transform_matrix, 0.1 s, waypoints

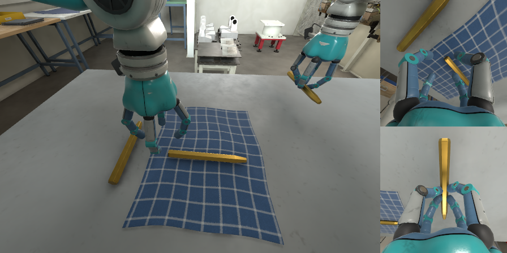R 582 -276 952, 1 2 -100, -65 -76 -2, 14, tips 0 -11 121, 17 0 122, 0 16 122, -12 0 122. L 347 89 952, 0 0 -100, 99 12 0, 56, tips 0 35 123, 35 0 123, 0 -35 123, -34 0 123. Base. Head 6 45. Camera 157 9 1167, 70 7 -71, 10 -99 0
right matrix: 0.763 -0.646 0.007 0.582 -0.646 -0.763 0.019 -0.276 -0.007 -0.019 -1.000 0.952; gripper: 0.014; thumb: 0.000 -0.011 0.121; index: 0.017 0.000 0.122; middle: 0.000 0.016 0.122; ring: -0.012 0.000 0.122
left matrix: -0.117 0.993 -0.004 0.347 0.993 0.117 0.002 0.089 0.002 -0.004 -1.000 0.952; gripper: 0.056; thumb: 0.000 0.035 0.123; index: 0.035 0.000 0.123; middle: 0.000 -0.035 0.123; ring: -0.034 0.000 0.123
base: 0.000 0.000 0.000
head: 0.105 0.784

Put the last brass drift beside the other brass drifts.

right matrix: 0.763 -0.646 0.008 0.582 -0.646 -0.763 0.019 -0.276 -0.007 -0.020 -1.000 0.954; gripper: 0.000; thumb: -0.001 0.007 0.110; index: -0.013 0.002 0.098; middle: -0.004 -0.018 0.096; ring: 0.018 0.002 0.097
left matrix: 0.035 0.999 -0.004 0.346 0.999 -0.035 0.002 0.106 0.002 -0.004 -1.000 0.952; index: 0.034 0.000 0.123; ring: -0.035 0.000 0.123
head: 0.095 0.784
